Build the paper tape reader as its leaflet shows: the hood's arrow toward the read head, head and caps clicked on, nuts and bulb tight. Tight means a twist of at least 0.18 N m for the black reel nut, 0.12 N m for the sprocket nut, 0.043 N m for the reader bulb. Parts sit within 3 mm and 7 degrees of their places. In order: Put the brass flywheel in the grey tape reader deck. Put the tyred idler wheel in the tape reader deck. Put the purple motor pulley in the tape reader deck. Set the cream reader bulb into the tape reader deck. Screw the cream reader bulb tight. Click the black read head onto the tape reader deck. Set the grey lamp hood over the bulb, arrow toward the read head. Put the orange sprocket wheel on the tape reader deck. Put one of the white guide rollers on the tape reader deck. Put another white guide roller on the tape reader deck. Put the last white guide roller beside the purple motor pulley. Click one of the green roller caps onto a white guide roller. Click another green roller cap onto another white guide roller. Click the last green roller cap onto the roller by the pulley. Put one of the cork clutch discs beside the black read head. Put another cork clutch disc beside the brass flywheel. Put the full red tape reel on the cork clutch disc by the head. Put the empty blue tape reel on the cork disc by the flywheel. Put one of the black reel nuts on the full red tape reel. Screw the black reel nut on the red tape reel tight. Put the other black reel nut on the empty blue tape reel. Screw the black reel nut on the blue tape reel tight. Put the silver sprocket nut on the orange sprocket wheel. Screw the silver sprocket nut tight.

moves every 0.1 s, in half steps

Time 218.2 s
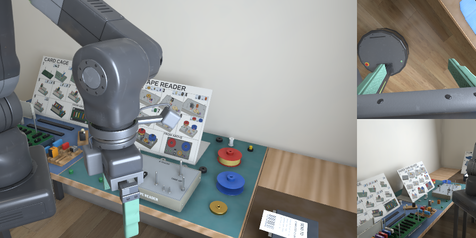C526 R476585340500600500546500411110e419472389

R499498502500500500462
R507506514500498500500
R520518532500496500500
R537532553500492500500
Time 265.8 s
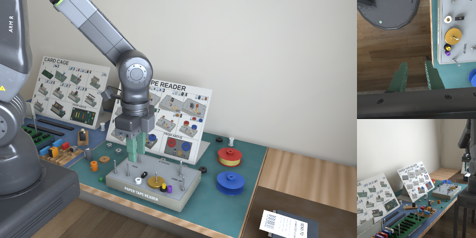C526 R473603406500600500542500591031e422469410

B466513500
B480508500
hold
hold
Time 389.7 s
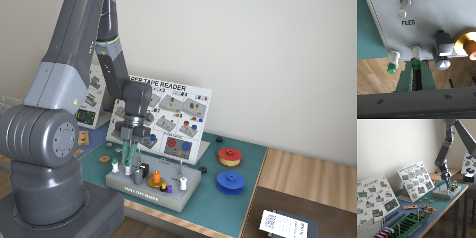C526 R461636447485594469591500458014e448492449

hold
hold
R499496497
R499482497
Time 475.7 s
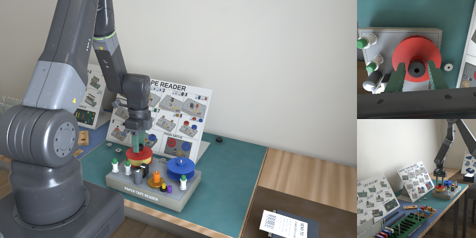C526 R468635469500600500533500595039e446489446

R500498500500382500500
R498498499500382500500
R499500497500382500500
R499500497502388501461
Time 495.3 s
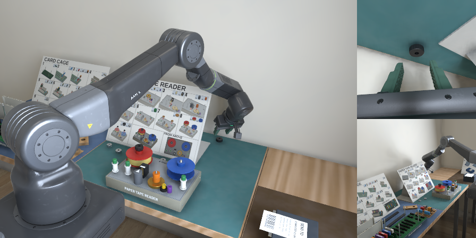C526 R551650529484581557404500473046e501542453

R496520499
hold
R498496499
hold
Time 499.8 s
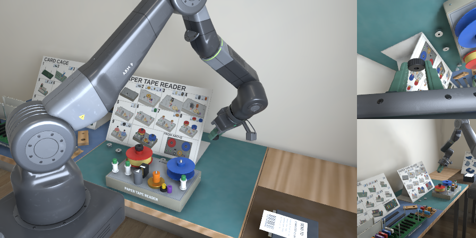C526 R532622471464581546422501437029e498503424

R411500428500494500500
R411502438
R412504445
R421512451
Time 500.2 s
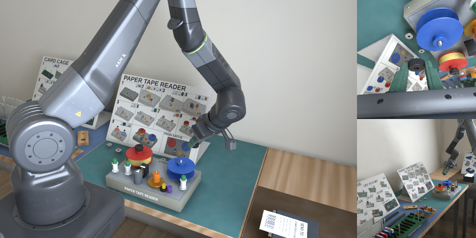C526 R514623458463581545423501436029e492494418

R430520459
R451526472
R472526484
R488520491
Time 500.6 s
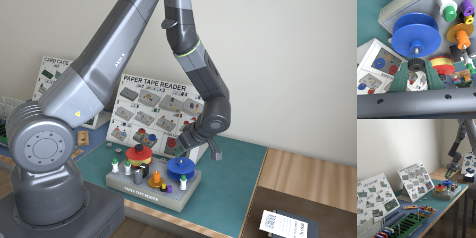C526 R505628453462581545424501435029e491493418

R495510496
R496502499
hold
hold
hold
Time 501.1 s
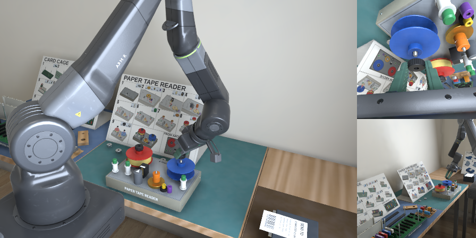C526 R505629452462581545424501435029e492494418

R498500499
R499504497
R499508497
R498508499
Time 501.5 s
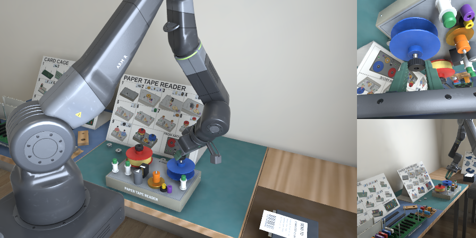C526 R505631452462581545424500436029e493495418

R498508499
R498508499
R498506499
hold
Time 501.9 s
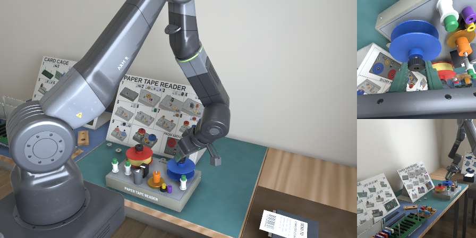C526 R505632452462581545424500436029e494496419

hold
R498498499
hold
hold
hold
R498498499500500500511
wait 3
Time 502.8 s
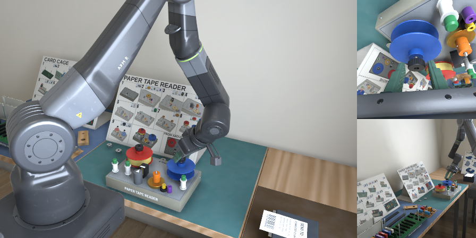C526 R505632452462581545424500435040e494496419

hold
hold
R496500499494486493500
R497502497481452477500
R498502495471424460500
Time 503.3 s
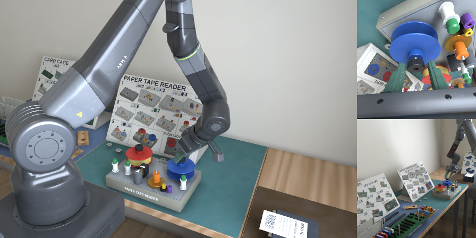C526 R505632452462586534435501424040e491496422

R497504497473412450500
R500504496478410446500
R504504495489410442500
R505500498499410450500
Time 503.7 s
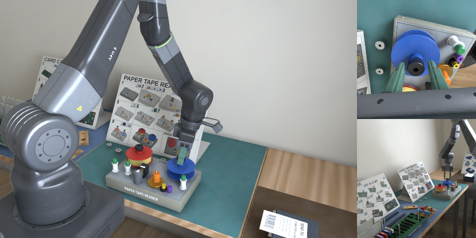C526 R505634451488599502494501400040e476491433

R502498501502410473500
R500500500501410492500
R500500500501410498500
R498498499500410500500
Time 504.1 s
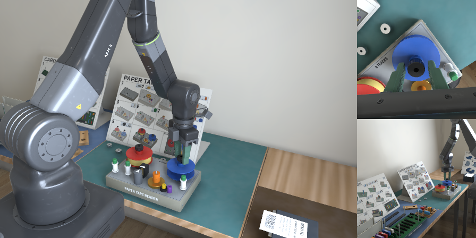C526 R506634451500600500558500418040e472490434

R498498499500410500500
R499498497500410500500
R499500497500412500500
R499498497500412500500
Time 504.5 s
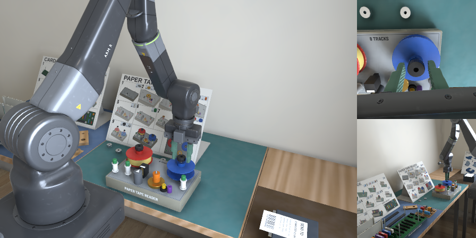C526 R506633451500600500593500464040e472490434

R498498499500410500500
R498498499500410500500
R498500499502410501500
R499500497502410501500
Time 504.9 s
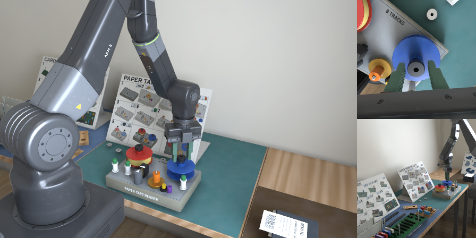C526 R506633451500600500596500529040e472490434

R499498497500410500500
R498498499501410498500
R498498499501410498500
R499498497500410500500
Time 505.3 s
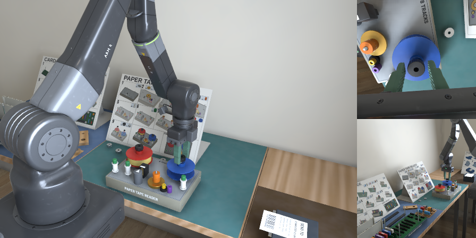C526 R506634451500600500550500587040e472490434

R498498499500410500500
R498500499500410500500
R498500499500410500500
R499498497500412500500
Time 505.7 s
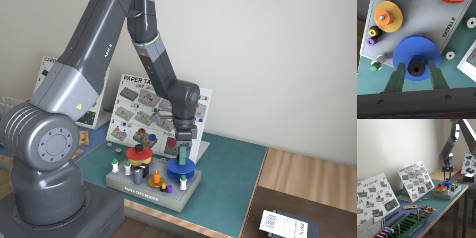C526 R506634451500600500485500599040e472491435

R499498497500412500500
R499498497500424500461
R498498499500458500500
hold
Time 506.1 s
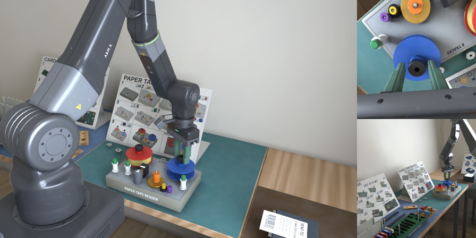C526 R506634451500600499440501580040e472490435

R498498499502498501500
hold
hold
hold
hold
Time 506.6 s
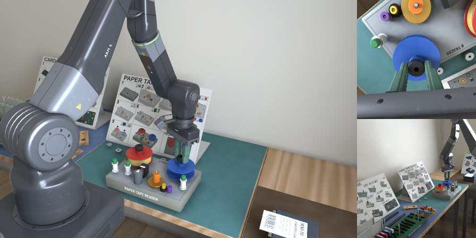C526 R506633451500600500438500578029e472490434

R499500497500546500500
R499500497500592500500
R499500497500612500500
R499500497500612500500
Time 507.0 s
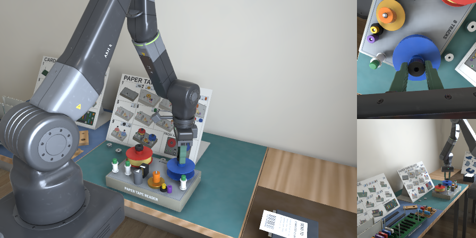C526 R506634451500600500487500599029e472490434

R498500499500612500500
R498500499500612500500
R498500499500612500500
R498500499500612500500
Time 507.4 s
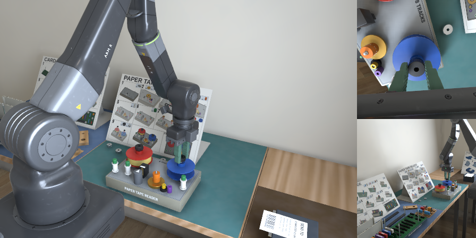C526 R506634451500600500572500569029e472490434

R498500499500610500500
R498502499500610500500
R498502499500612500500
R498502499500612500500
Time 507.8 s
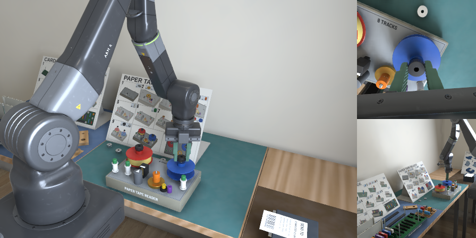C526 R506634451500600500600500494029e472490434

R500502500500612500500
R500502500500612500500
R500502500500612500500
R500502500500612500500
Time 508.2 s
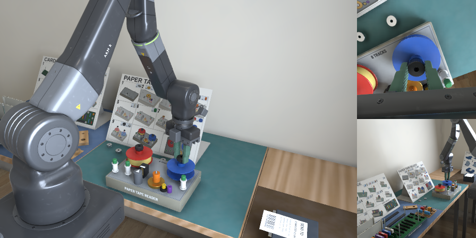C526 R506634451500600500563500423029e472490434

R500502500500612500500
R500502500500612500500
R501502498500612500500
R501502498500612500500
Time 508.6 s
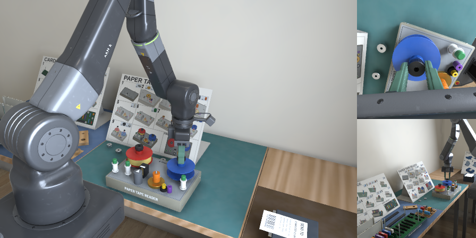C526 R506634451500600500496500400029e472490435

R501502498500612500500
R501502498500612500500
R501502498500612500500
R501502498500612500500
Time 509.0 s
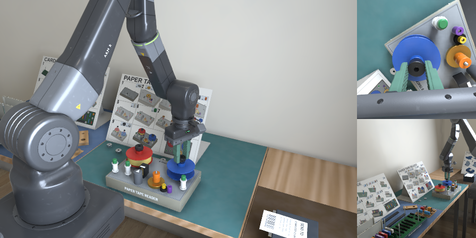C526 R506634451500600500417500444029e472490435

R499502497500612500500
R499502497500612500500
R499502497500612500500
R499502497500604500511
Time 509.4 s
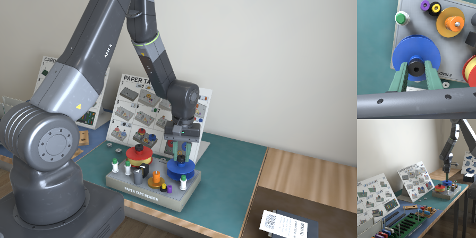C526 R506634451500600500403500522029e472491435

R499502497500566500500
hold
hold
hold
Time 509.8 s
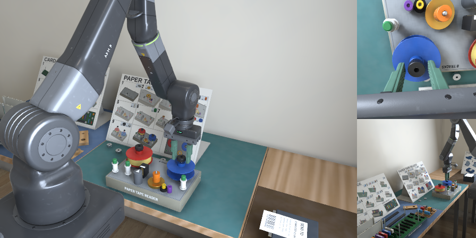C526 R506634451500600500409500541040e472491435

hold
R498498499500492500500
R498498499500452500500
R500498500500408500500
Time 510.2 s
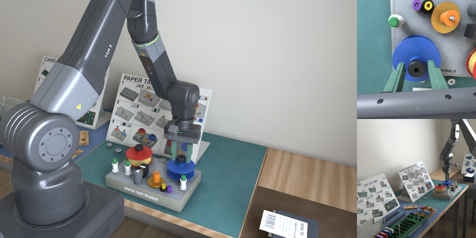C526 R506634451500600499402500518040e472491435

R499498497502386501500
R499498497502382501500
R499498497500382500500
R498500499500382500500
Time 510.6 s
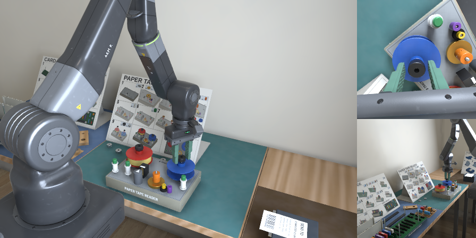C526 R506634451500600500423500436040e472491435

R498500499500382500500
R498498499500382500500
R498498499500382500500
R498498499502382501500
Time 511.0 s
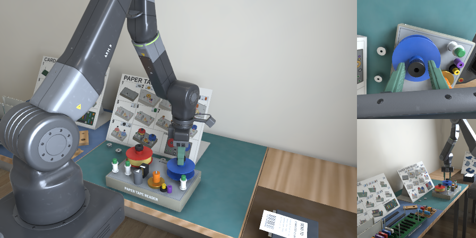C526 R506634451500600500500500400040e472491435

R499498497502382501500
R499498497500382500500
R498500499500382500500
R498500499500382500500
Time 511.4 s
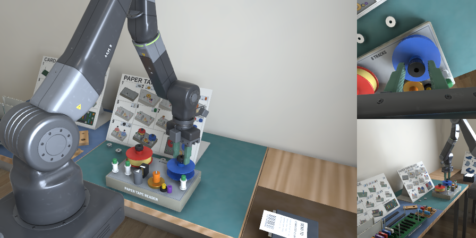C526 R506634451500600500569500428040e472491435

R499498497500382500500
R499498497500382500500
R498498499501382498500
R498500499501382498500
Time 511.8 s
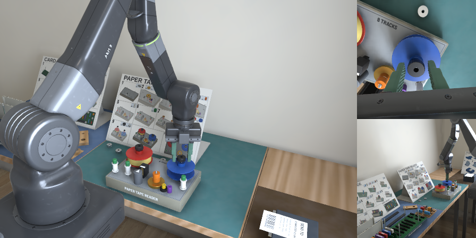C526 R506634451500600500598500517040e472491435

R498498499500382500500
R498498499500382500500
R499498497500382500500
R499500497500382500500
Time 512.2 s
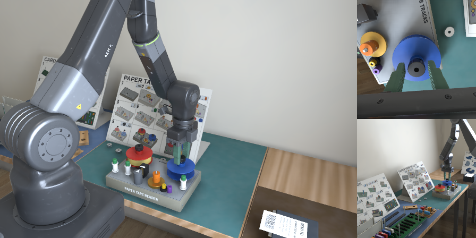C526 R506634451500600500550500587040e472491435

R498500499500382500500
R498498499500382500500
R499498497500382500500
R499498497500388500460
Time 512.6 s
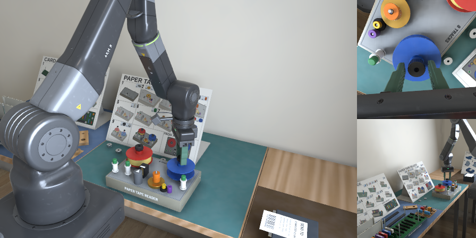C526 R506634451500600499466501594040e472491435

R498498499502418501500
R498498499502454501500
R499500497500480500500
R499500497
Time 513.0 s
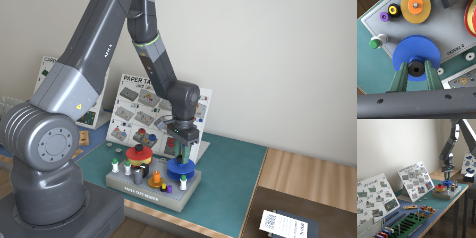C526 R506634451500600500438500578029e472491435

hold
hold
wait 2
R499500497500546500500
R499500497500592500500
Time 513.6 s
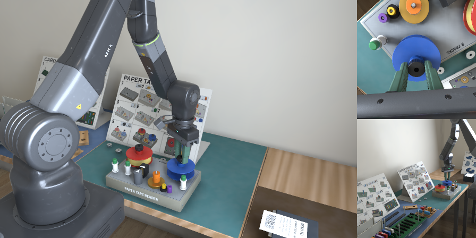C526 R506634451500600500449500586029e472491435

R499500497500610500500
R499500497500612500500
R499500497498612499500
R499500497498612499500
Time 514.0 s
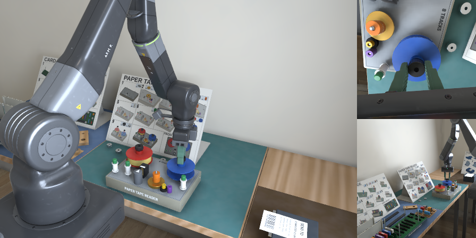C526 R506634451500600500528500596029e472491435

R498500499500612500500
R498500499500612500500
R498500499500612500500
R498500499500612500500
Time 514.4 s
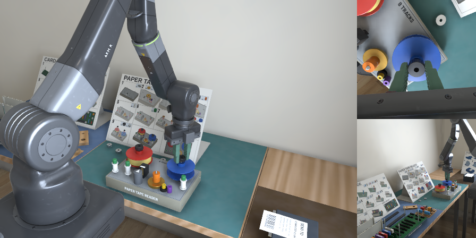C526 R506634451500600500590500544029e472491435

R498500499500612500500
R498500499500612500500
R498500499500612500500
R500500500500612500500
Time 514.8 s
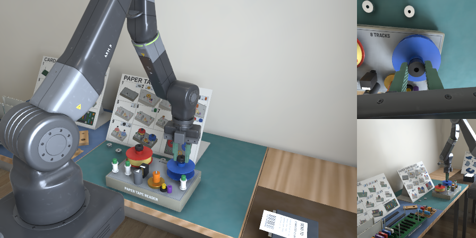C526 R506634451500600500593500464029e472491435

R501500498500612500500
R501500498500612500500
R500500500500612500500
R500500500500612500500
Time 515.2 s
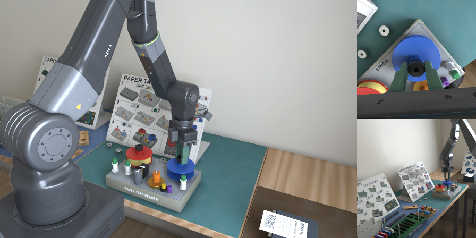C526 R506634451500600500536500407029e472491435

R500500500500612500500
R501500498500612500500
R501500498500612500500
R501500498500612500500
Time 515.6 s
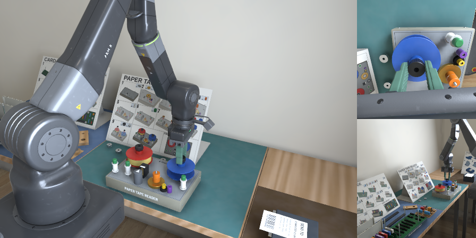C526 R506634451500600500456500410029e472491435

R501500498500612500500
R499500497500612500500
R499500497500612500500
R499500497500612500500
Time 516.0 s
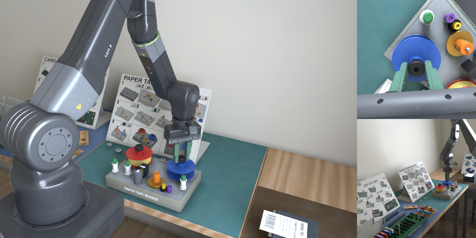C526 R506634451500600500407500462029e472491435

R499500497500612500500
R499500497500604500511
R499500497500566500500
hold
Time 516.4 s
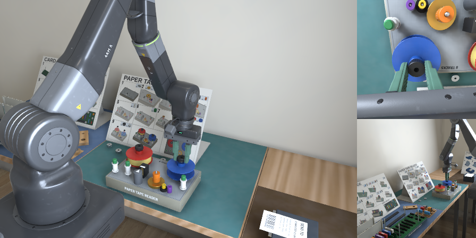C526 R506634451500600500408500540029e472491435

hold
hold
hold
R498498499500492500500
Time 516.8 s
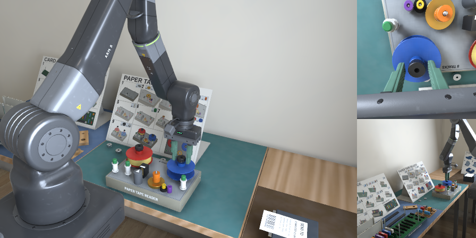C526 R506634451500600500409500540040e472491435

R498498499500452500500
R498498499500408500500
R498498499500386500500
R498500499500382500500
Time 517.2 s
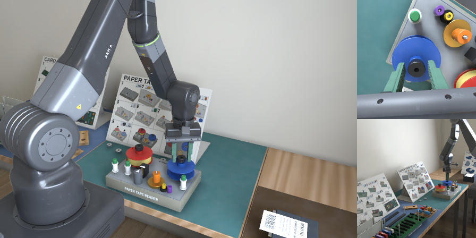C526 R506634451500600500403500475040e472491435

R499500497500382500500
R499498497502382501500
R499498497502382501500
R500498500500382500500
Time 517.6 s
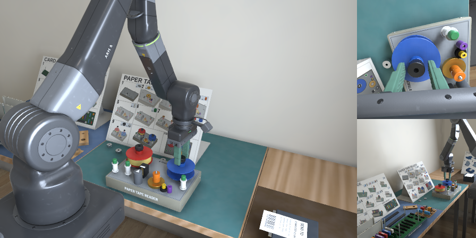C526 R506634451500600500457500410040e472491435

R500500500500382500500
R498498499500382500500
R497498497500382500500
R498498499500382500500
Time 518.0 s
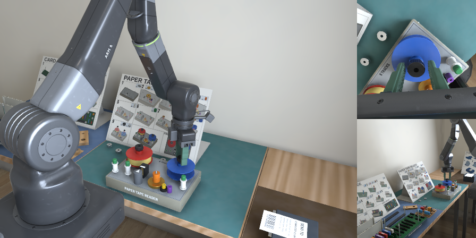C526 R506634451500600500532500405040e472491435

R498500499500382500500
R498500499500382500500
R499498497502382501500
R499498497502382501500
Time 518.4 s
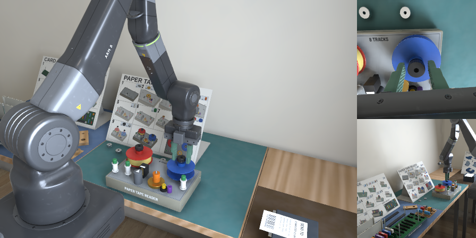C526 R506634451499600500596501474040e472491435

R499498497500382500500
R498498499500382500500
R498498499500382500500
R498500499501382498500
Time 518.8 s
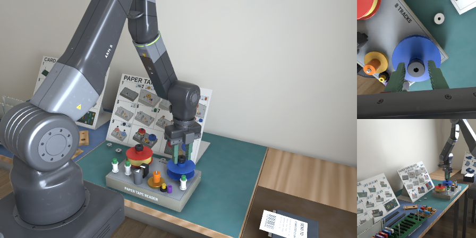C526 R506634451499600500582501557040e472491435

R499500497501382498500
R499498497500382500500
R498498499500382500500
R498498499500382500500
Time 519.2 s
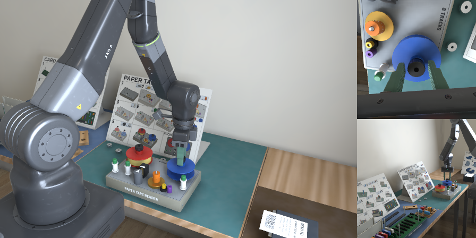C526 R506634451500600500519500598040e472491435

R498498499500382500500
R499498497500388500460
R499500497502418501500
R498500499502454501500
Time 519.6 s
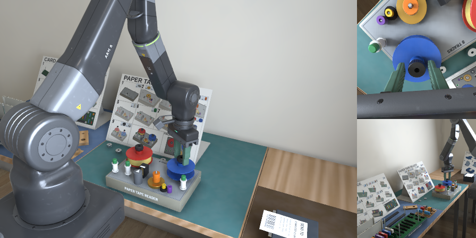C526 R506635451500600500443500582040e472491435

R498498499500480500500
R498498499
hold
hold
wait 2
